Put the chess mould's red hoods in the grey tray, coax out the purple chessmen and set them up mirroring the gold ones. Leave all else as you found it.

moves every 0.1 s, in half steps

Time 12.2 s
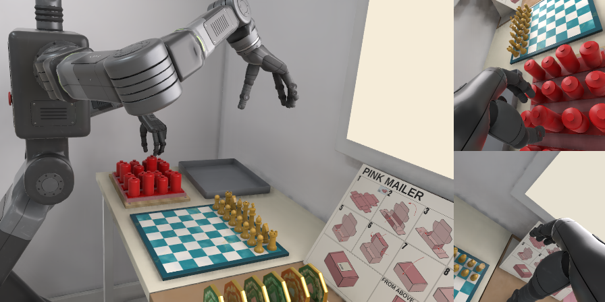C516 R524538484505600502590495542096t515488623i521606624m504606625r487607622l472604602e469518405 L438608600503600497423505563046t515484625i524423625m506423625r490460566l479461560e348585622

L500508503
L502524501
L502534501e494514482
L502536504t500498500i500501500m500501500
L503528502t500493500i500505500m500505500
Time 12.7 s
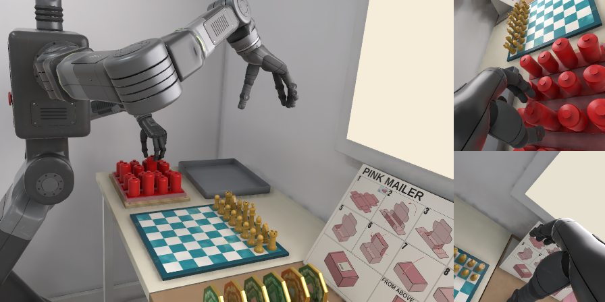C516 R524538484505600502590495542096t515488623i521606624m504606625r487607622l472604602e469518405 L439614601503600497423505563045t515483625i524423625m506423625r490460566l479461560e347587619

L502520501
L500512500t500494500i500505500m501505500
Lt500495500i500505500m501505500
Lt500500499i500505500m500505500
Lt500501500i500505500m499500500
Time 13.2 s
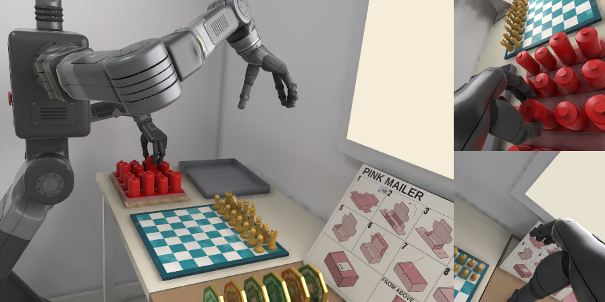C516 R524538484505600502590495542096t515488623i521606624m504606625r487607622l472604602e469518405 L439617601503600497423505563032t515478624i524431626m506430626r490460566l479461560e346588618

Lt501491498i500503499m500504498
Lt502478495i499508498m500509497r500500498l500500498
Lt503470490i498512496m500513495r500500497l501500497
Lt503472491
L502494501499500502500i498513496m499513495r500500497l501499497
L502486501498500506500t503472491m499514495r500500497
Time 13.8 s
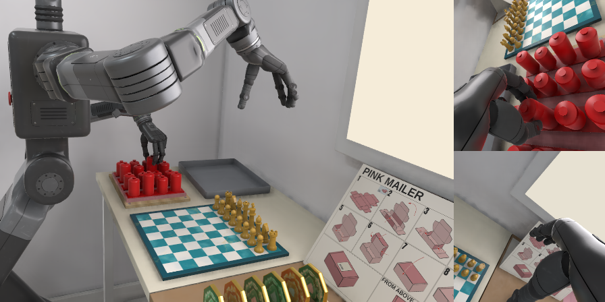C516 R524538484505600502590495542096t515488623i521606624m504606625r487607622l472604602e469518405 L439617601503600497423504563028t515474624i523431625m506431625r490460562l479460556e346588618

L502474501498500506500t503470490i498515496m499515495r500500497l500500498
L500466503t503469489r500500497l500500498
L500452503499500502500l500500498
L500438500r500499498l500499498
L500424500
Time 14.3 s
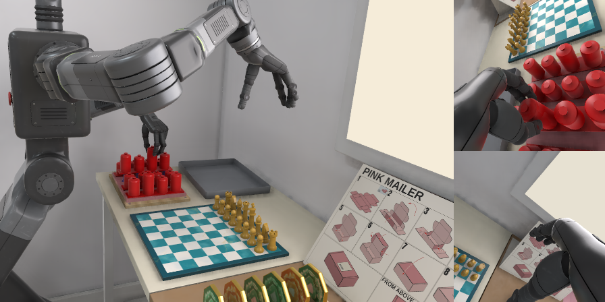C516 R524538484505600502590495542096t515488623i521606624m504606625r487607622l472604602e469518405 L439606601500600496423503563028t515474624i523431625m505431625r491460558l479460553e350585623

L502412501e533480529
L520414511i498516495m501515494r499499499l500499499e555480531
L547428525e575480531
L571458539e587484523
L585490547500502500500r500499499l500500499e584492510
